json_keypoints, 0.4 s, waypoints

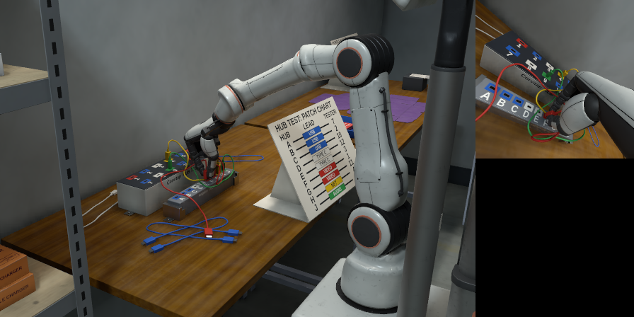R 648 -152 959, 0 -17 -98, 99 -14 2, 0, tips 21 50 176, 23 77 178, 9 64 89, -14 61 79, -31 60 72. Base. Camera -224 1035 1560, 50 -79 -36, -84 -54 1
{"arm": {"points": [648.1, -131.2, 1077.1, 637.8, -150.7, 958.7, 657.6, -153.4, 959.2], "thumb": [20.6, 50.4, 176.5], "index": [23.0, 76.7, 178.2], "middle": [9.0, 64.1, 89.3], "ring": [-14.2, 61.1, 79.2], "little": [-31.2, 59.6, 71.8]}, "base": [0.0, 0.0, 0.000]}

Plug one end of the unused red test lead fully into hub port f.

{"arm": {"points": [646.3, -132.6, 1069.1, 635.1, -152.3, 950.8, 654.9, -154.8, 951.0], "thumb": [23.6, 75.9, 167.5], "index": [27.6, 51.2, 167.7], "middle": [9.0, 64.0, 89.5], "ring": [-14.5, 60.6, 79.6], "little": [-30.3, 58.9, 72.7]}, "base": [0.1, 0.0, 0.000]}
